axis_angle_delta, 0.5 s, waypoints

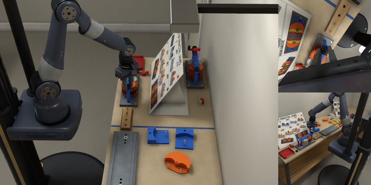R 401 157 927, 0 0 -100, -72 -69 1, 24. Base. Camera 527 -1120 2022, -4 75 -67, 100 4 -2

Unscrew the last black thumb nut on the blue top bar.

position: 0.0 0.3 0.1; rotation: 0.01 -0.01 1.00 55.6; gripper: 3.9
base: 0.0 0.0 0.0
